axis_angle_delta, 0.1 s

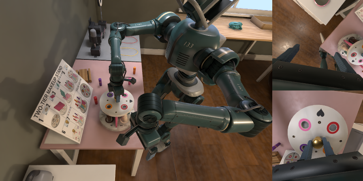R 477 10 184, 1 -1 -100, 11 99 -1, 31. L 514 339 324, 0 0 -100, 0 -100 0, 110. Base. Camera 664 507 836, -35 -57 -74, -89 45 8

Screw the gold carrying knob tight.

right position: 0.0 0.0 0.0; rotation: 0.00 0.00 -1.00 20.9; gripper: 0.0
left position: 0.0 0.0 0.0
base: 0.0 0.0 0.0
